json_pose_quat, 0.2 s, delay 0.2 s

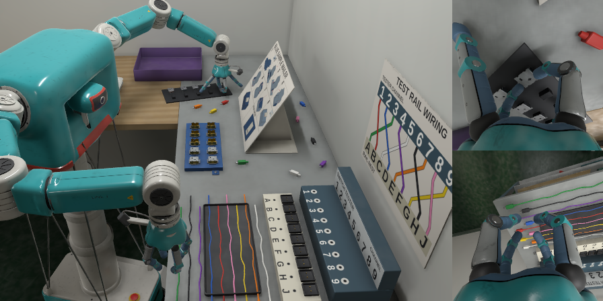R 523 -451 167, -1 0 -100, 68 73 0, 33, tips 0 -23 123, 22 0 123, 0 23 123, -23 0 123. L 380 638 15, 1 -1 -100, 54 -84 1, 25, tips 0 20 111, 93 0 111, 0 -18 111, -96 0 109. Base. Camera 761 -992 870, -17 80 -58, 97 22 2
{"right": {"position": [0.523, -0.451, 0.167], "rotation": [0.004, -0.367, -0.930, -0.001], "gripper": 0.033, "thumb": [0.000, -0.023, 0.123], "index": [0.022, 0.000, 0.123], "middle": [0.000, 0.023, 0.123], "ring": [-0.023, 0.000, 0.123]}, "left": {"position": [0.380, 0.638, 0.015], "rotation": [0.005, 0.960, 0.281, 0.003], "gripper": 0.025, "thumb": [0.000, 0.020, 0.111], "index": [0.093, 0.000, 0.111], "middle": [0.000, -0.018, 0.111], "ring": [-0.096, 0.000, 0.109]}, "base": [0.000, 0.000, 0.000]}

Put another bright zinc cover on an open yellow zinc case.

{"right": {"ring": [-0.022, 0.000, 0.123]}, "left": {"position": [0.381, 0.631, 0.034], "rotation": [0.005, 0.955, 0.297, 0.003], "gripper": 0.009, "thumb": [0.000, 0.016, 0.108], "index": [0.087, 0.000, 0.116], "middle": [0.000, -0.013, 0.109], "ring": [-0.087, 0.000, 0.116]}}
